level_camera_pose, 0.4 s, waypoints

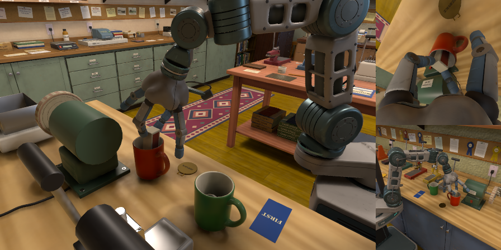R -88 277 525, -36 92 13, -56 -10 -82, 28, tips 0 -23 157, 98 0 155, 0 23 157, -102 0 154. Camera 1269, 1 45 89, 100 -2 0
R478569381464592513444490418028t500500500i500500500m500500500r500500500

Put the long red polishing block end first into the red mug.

R478570381464592513444490418035t500495500i501500500m500505500r499500500
